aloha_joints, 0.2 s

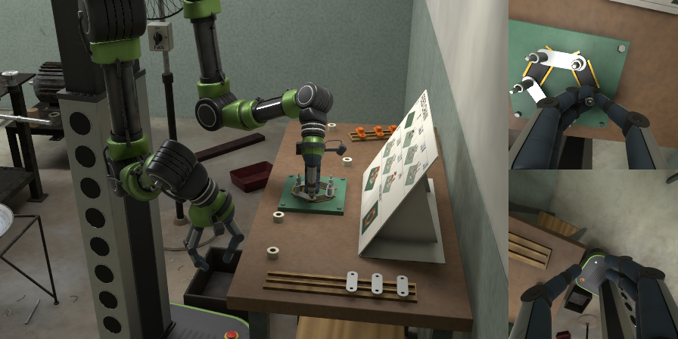R joints 43 -6 128 43 -110 116, 360 -386 97, 0 0 -100, -77 -64 0, 33, tips 0 -26 145, 12 24 146, -12 24 146. L joints -17 -1 114 34 -90 128, 443 47 49, -1 0 -100, 24 -97 0, 0, tips 0 9 146, 12 -10 147, -12 -8 147. Torso joints 656. Base. Camera 825 -1350 820, -32 84 -44, 94 35 -3
[-0.294, -0.016, 1.992, 0.588, -1.575, 2.232, 0.00, 0.000, 0.009, 0.146, 0.012, -0.010, 0.147, -0.012, -0.008, 0.147, 0.752, -0.111, 2.241, 0.745, -1.914, 2.031, 0.26, 0.000, -0.026, 0.145, 0.012, 0.024, 0.146, -0.012, 0.024, 0.146, 0.656, 0.000, 0.000, 0.000]

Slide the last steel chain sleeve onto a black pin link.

[-0.293, -0.021, 1.977, 0.588, -1.557, 2.220, 0.00, 0.000, 0.004, 0.143, 0.012, -0.006, 0.145, -0.012, -0.005, 0.146, 0.752, -0.111, 2.241, 0.745, -1.914, 2.031, 0.26, 0.000, -0.025, 0.145, 0.012, 0.024, 0.146, -0.012, 0.024, 0.146, 0.656, 0.000, 0.000, 0.000]
